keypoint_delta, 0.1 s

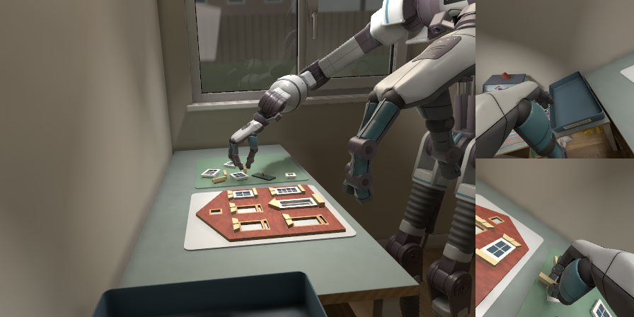R 8 345 1178, -1 100 0, -99 -1 -12, 5, tips 21 44 153, 30 70 155, 6 70 155. L 200 132 376, 0 100 0, 95 0 30, 119, tips 21 13 152, 30 -130 154, 6 -130 154. Base. Camera 418, -1 26 96, 100 5 0

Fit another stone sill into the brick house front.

R510499445492500500503500500t502518494i499488496m500493497 L500499500 B500500500
